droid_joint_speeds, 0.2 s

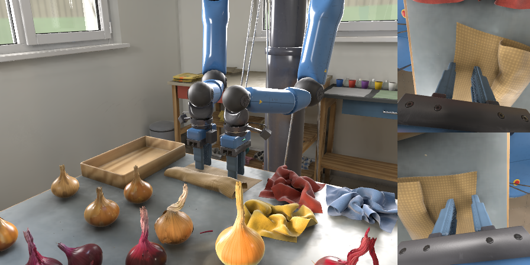R joints -27 10 91 0 -101 -64, 449 -24 17, -1 0 -100, -100 -2 1, 30. L joints -17 6 96 0 -102 -71, 455 101 17, 0 0 -100, 100 3 0, 30. Torso joints 655. Base. Camera 1262 589 452, -75 -58 -31, -60 80 -3

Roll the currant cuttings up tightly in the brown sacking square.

[0.00, 0.00, -0.07, 0.00, 0.07, 0.00, 0.68, 0.00, 0.00, -0.06, 0.00, 0.06, 0.00, 0.68, 0.000, 0.000, 0.000, 0.00]
